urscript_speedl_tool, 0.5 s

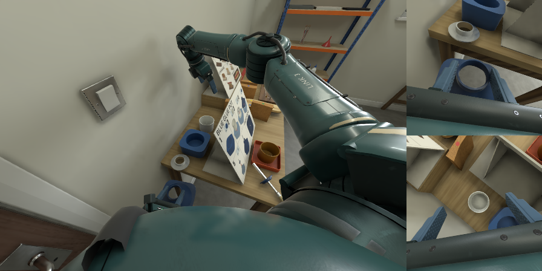R 22 294 615, 37 90 22, 49 1 -87, 108. L -113 534 210, 22 46 86, 97 -1 -24, 57. Base. Head -27 46. Camera 1427, 0 72 70, 100 0 0

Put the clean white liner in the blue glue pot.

speedl(in_tool([-0.100, -0.003, 0.207, 0.13, 0.06, -0.31]), a=5) # right
rq_move(5) # right
speedl(in_tool([0.000, 0.000, 0.000, 0.00, 0.00, 0.00]), a=5) # left
rq_move(145) # left
set_base([0.000, 0.000, 0.000])
set_head([0.00, 0.00])
